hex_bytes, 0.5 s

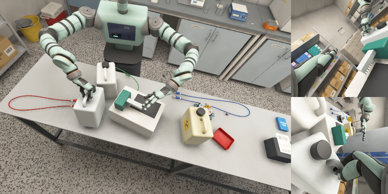R -227 653 373, -12 87 -48, 97 1 -24, 0, tips 12 38 102, 19 40 104, 5 40 102. L 102 625 345, -33 89 -31, 63 46 63, 25, tips 47 -87 62, 23 -121 81, 4 -129 86. Base. Camera 853, 9 85 52, 99 -11 0

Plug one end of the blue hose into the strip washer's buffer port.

8398006CA7BD7F37AAFFF80480C7F48017FE80E8008008007F07FD80E800800800AFC800800800800800800800800800800800800
